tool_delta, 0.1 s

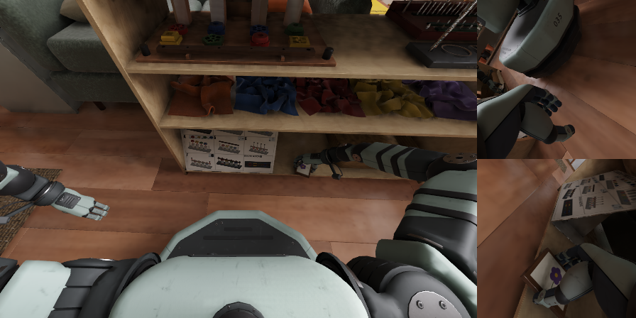R 315 668 374, 1 100 2, -92 0 39, 66, tips 13 2 105, 18 81 107, 3 79 105, -11 79 102. L -468 525 128, -17 98 5, -95 -18 25, 36, tips 13 -15 104, 17 -64 105, 3 -64 105, -11 -64 102. Base. Head 0 57. Camera 741, 0 84 54, 100 0 0

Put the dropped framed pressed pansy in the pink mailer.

R523492497500500500485t499523499i500493501m500492500r500495500 L500500500500500500499t500500500i500500500m500499500r499500500 B500500500
